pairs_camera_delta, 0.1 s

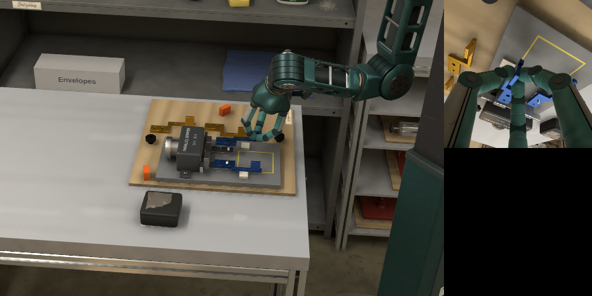R 84 -33 1749, -26 75 61, -12 60 -79, 3, tips 0 -13 153, 7 4 151, -8 4 150. Base. Camera 1925, 3 -83 -56

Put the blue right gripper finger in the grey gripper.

position x=+0 y=+1 z=+0 rotation rx=-0.1 ry=-0.2 rz=+0.3 grip=-3 thumb thumb_x=+0 thumb_y=+17 thumb_z=-9 index index_x=-8 index_y=-13 index_z=-7 middle middle_x=+2 middle_y=-9 middle_z=-3 | base forward=+0 left=+0 turn_left=+0.0
